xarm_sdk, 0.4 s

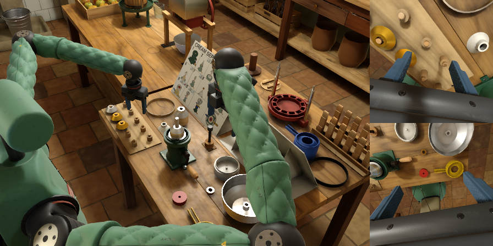R 634 -182 393, 0 0 -100, 0 -100 0, 110. L 588 367 102, 0 -1 -100, 55 -84 0, 69. Base. Camera 68 -828 1112, 42 64 -65, 84 -55 0
right.set_servo_cartesian([633.5, -181.9, 393.1, 179.9, 0.1, 0.0])
right.set_gripper_position(850)
left.set_servo_cartesian([588.4, 367.2, 102.3, 179.7, 0.2, 33.4])
left.set_gripper_position(533)
base.move(0.0, 0.0, 0.0)

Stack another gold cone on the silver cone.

right.set_servo_cartesian([633.2, -181.8, 393.8, 179.9, 0.1, 0.0])
left.set_servo_cartesian([520.5, 390.5, 77.4, 179.9, -0.2, 35.2])
